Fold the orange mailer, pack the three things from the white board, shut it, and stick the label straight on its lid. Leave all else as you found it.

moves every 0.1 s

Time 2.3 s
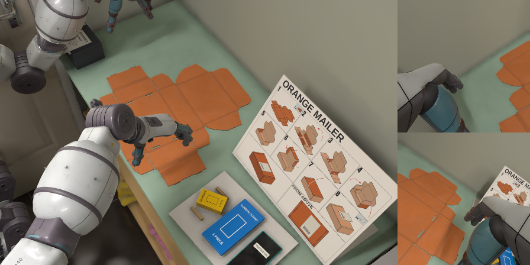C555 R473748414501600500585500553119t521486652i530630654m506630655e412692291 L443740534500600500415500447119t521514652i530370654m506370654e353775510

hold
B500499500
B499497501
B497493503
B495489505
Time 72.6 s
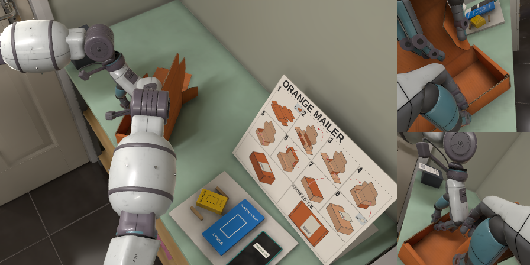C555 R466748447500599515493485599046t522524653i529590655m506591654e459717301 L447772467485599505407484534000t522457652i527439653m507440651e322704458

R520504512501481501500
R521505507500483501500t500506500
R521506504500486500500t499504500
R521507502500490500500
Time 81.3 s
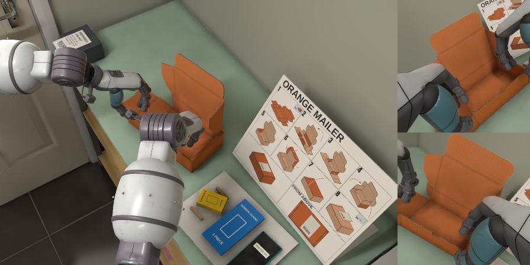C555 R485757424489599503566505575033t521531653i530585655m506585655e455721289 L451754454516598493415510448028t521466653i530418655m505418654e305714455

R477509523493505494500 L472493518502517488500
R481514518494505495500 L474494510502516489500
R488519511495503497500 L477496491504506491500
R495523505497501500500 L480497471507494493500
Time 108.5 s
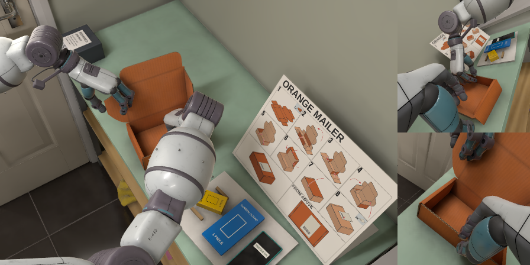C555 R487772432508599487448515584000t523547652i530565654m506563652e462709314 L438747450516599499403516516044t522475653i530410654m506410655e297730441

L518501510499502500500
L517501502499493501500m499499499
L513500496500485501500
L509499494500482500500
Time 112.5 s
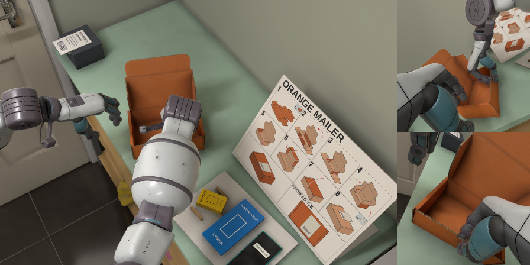C555 R481770434502599485488516598000t522547653i530566654m506566654e461712308 L432747434522596516423527442045t521475653i530410654m506409655e297750409

R485502506500520500500 L460513537501494499500e455497509
R484503506500520500500 L460513536502494499500e455495508
R484502505500519500500 L459513535501494499500e455494505
R484501506500519500500 L459511536501494499500e458493503
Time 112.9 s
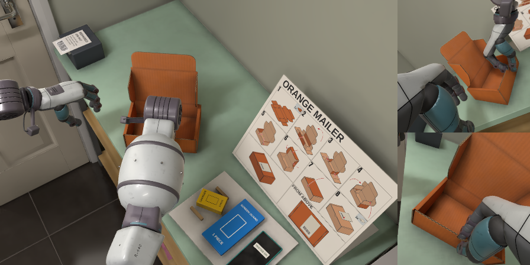C555 R475770436498599485511515598000t522547653i529566654m506566654e458717306 L418751447522596519428529438045t521475653i530410654m506409655e279749412

R484502505500520500500 L459513536501494499500e458492502
R484504505499520501500 L460514536502494499500e459492501
R484502506499519500500 L460512535502493499500e461491501
R485500506500519500500 L460511535502493499500e462490500
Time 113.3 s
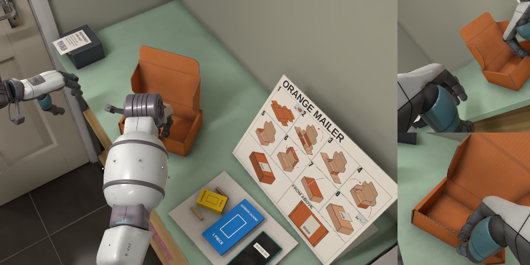C555 R468770439494599486541515590000t522547653i529566654m506566654e453721308 L399756463522595524435532431045t521475653i530410654m506409655e262745413

R484503505500519500500 L460511535501494499500
R485503505499518500500 L460511536501494499500
R488503504499515500500 L465510531501495499500
R493503503 L480507518501497500500
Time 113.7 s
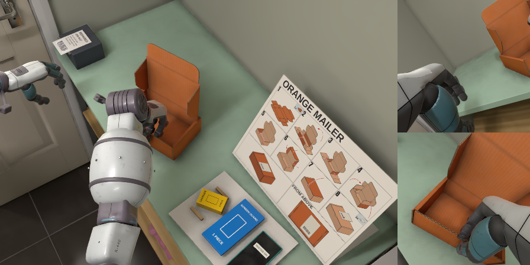C555 R463771441491599488559515579000t522547653i529566654m506566654e448726311 L385759475522594526440534428045t521475653i530410654m506409655e248741413

R498503500 L494503505
L501501499
R501502499500500500500
hold
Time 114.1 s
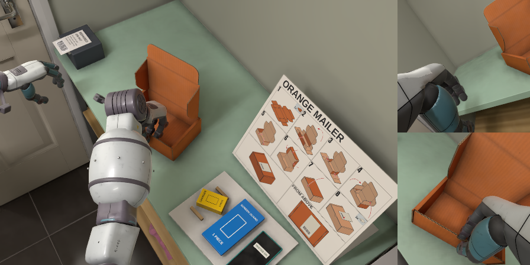C555 R463771441491599488561515578000t522547653i529566654m506566654e448726312 L384760476521594527441534427045t521475653i530410654m506409655e247740412

R499501500
hold
L499500500
R499502501
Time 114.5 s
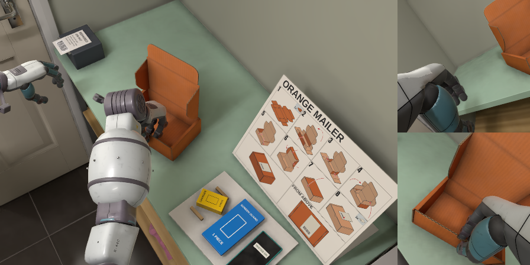C555 R462771441491599488561515578000t522547653i529566654m506566654e447726312 L384760477521594527441534427045t521475653i530410654m506409655e247740412

L498500500
hold
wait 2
Rt501507498i500496499m500497499
Rt500502500i500499500m500499500
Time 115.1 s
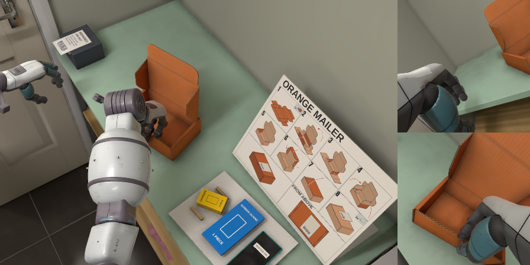C555 R462771441491599488561515578000t521546653i529566655m506566654e447726312 L383760476521594527441534427045t521475653i530410654m506409655e246740412

Rt500499500i500501500m500501500
L500500500
Rt500499500i500501500m500501500
Ri500501500m500502500
Rt500496500i500504500m500505500
Rt500493499i500514500m500510500
Rt500490500m500512501
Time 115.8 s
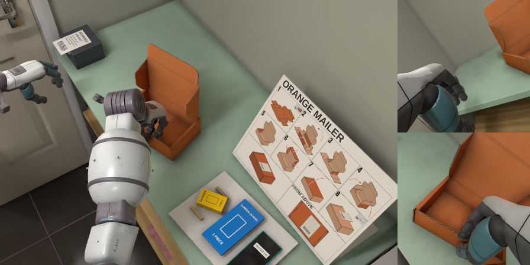C555 R462772441490599488561515578010t521542653i529572655m506572654e447726312 L383760476521594527441534427045t521475653i530410654m506409655e246740412

Rt500489500i500513500m500512501
Rt500489501i500509500m500511501
Rt500494500m500507500
hold
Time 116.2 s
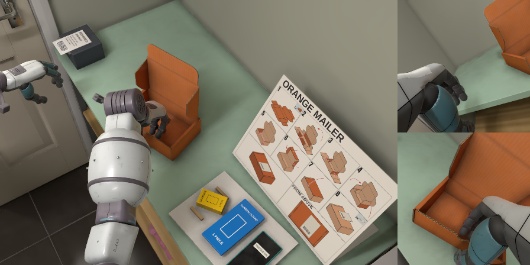C555 R462772441490599488561515578036t521529654i529586655m506586655e447726312 L383759476521594527441534427045t521475653i530410654m506409655e246740412

hold
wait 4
R500495499
R499478499502500498500
R496462496504499496500e509492492
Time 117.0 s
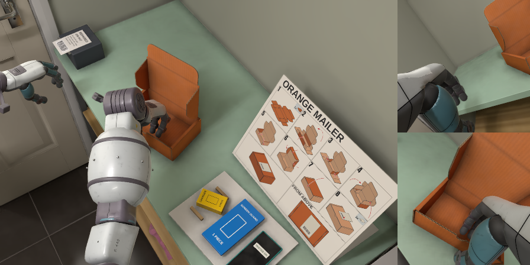C555 R462769441491599489561514578037t521529653i529587655m506587654e448726311 L383760476521594527441534427045t521475653i530410654m506409655e246740412

R488457487503499494500e510493485
R485464477502498493500e510495479
R489478470500494493500
R501487467500489494500
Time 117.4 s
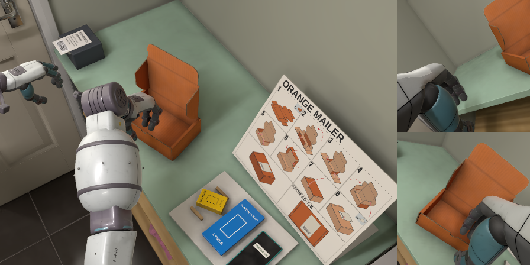C555 R458754433501600493558505581037t521529653i529587655m506587654e452724303 L383760476521594527440534427045t521475653i530410654m506409655e246740412

R515494468500484496500 L501499500
R526498469500481498500
R531500470500480499500
R531501470501480499500
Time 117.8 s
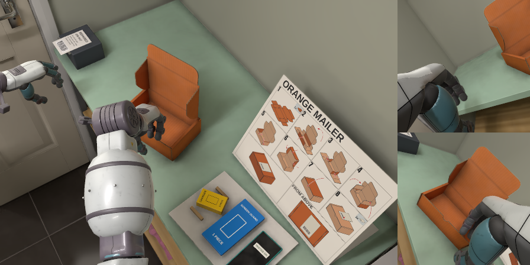C555 R465752423508600494541503591037t521529653i529587655m506587654e459717287 L383760476521594527441534427045t521475653i530410654m506409655e246740412

R531501471501480499500
R532501471501480498500
R532500471501480498500
R532501470501480499500
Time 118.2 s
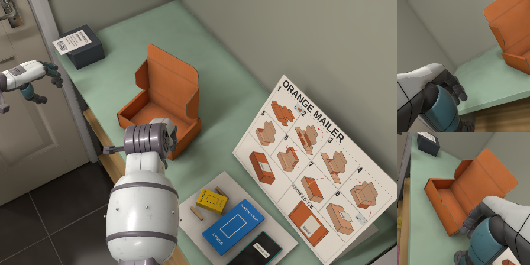C555 R479752410512599498510501599037t521529653i529587655m506587654e465708272 L383760476521594527441534427045t521475653i530410654m506409655e246740412

R532500470501480499500
R532501470501480498500
R531501471501480498500
R531500471501480498500
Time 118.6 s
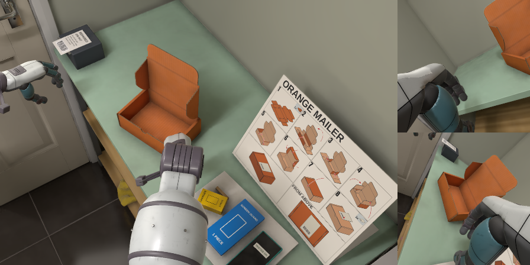C555 R491752398515599503482500598037t521529653i529587655m506587654e468699261 L383760476521594527441534427045t521475653i530410654m506409655e246740412

R532500471501480498500
R532500471501480498500
R532501471500480498500
R531500471500480498500
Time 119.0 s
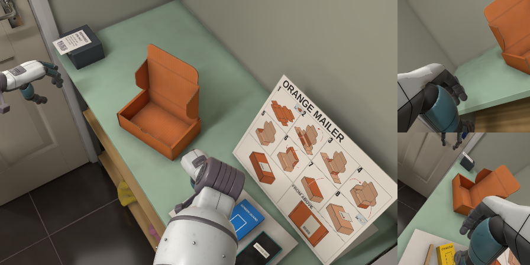C555 R502752388516598509458499591037t521529653i529587655m506587654e469694256 L383760476521594527441534427045t521475653i530410654m506409655e246740412

R531501471500479498500
R527501475500482498500e504493503
R516501485500489499500
hold
